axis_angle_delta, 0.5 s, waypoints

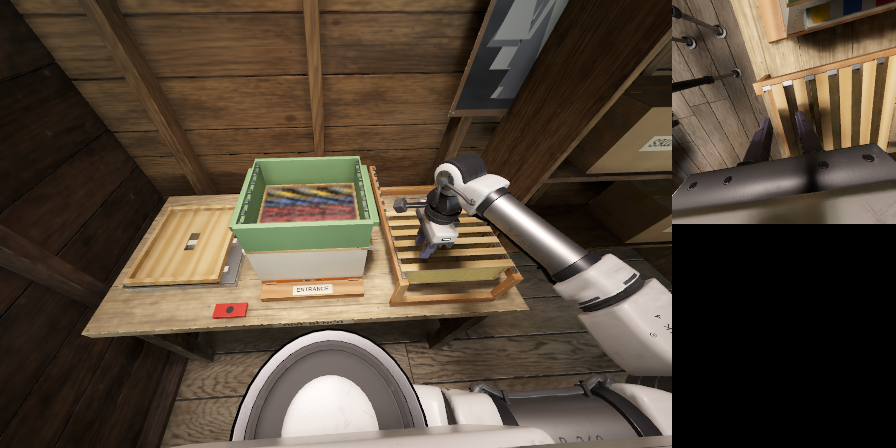R 565 -242 263, 0 0 -100, 100 -1 0, 33. Base. Camera 248 -4 732, 65 -4 -76, -5 -100 0

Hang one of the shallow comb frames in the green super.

position: -0.9 -1.9 -3.2; rotation: -0.92 -0.40 0.05 0.2
base: 0.0 0.0 0.0
